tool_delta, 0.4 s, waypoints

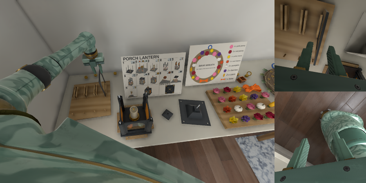R 325 595 -109, 1 100 1, -51 1 -86, 48. L -247 547 533, 1 100 -1, 99 -1 16, 29. Base. Head 24 55. Camera 754, 0 82 57, 100 0 0

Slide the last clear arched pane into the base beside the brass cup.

R500500500 L500500560498502500500 B500500500 E500499
